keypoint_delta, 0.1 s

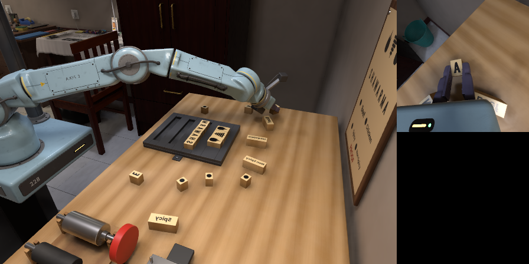R 263 409 795, 69 61 39, 50 0 -87, 19. Base. Camera 449, -1 54 84, 100 1 0

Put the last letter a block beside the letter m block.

R488469495497500500492500516 B500500500
